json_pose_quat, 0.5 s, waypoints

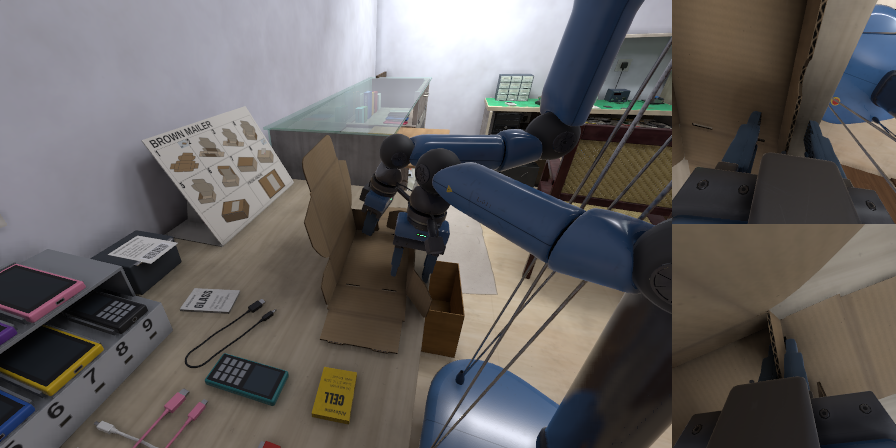R 460 -107 838, 28 -5 -96, -9 -100 3, 7. L 327 45 848, 12 1 -99, -98 -14 -12, 52. Base. Camera 266 567 1266, 34 -79 -51, -93 -37 -3
{"right": {"position": [0.460, -0.107, 0.838], "rotation": [0.021, 0.989, -0.041, 0.140], "gripper": 0.007}, "left": {"position": [0.327, 0.045, 0.848], "rotation": [0.044, -0.753, 0.655, -0.043], "gripper": 0.052}, "base": [0.000, 0.000, 0.000]}

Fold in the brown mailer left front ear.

{"right": {"position": [0.460, -0.107, 0.832], "rotation": [0.015, 0.987, -0.045, 0.151], "gripper": 0.000}, "left": {"position": [0.314, 0.104, 0.848], "rotation": [0.043, -0.754, 0.654, -0.042]}, "base": [0.000, 0.000, 0.001]}
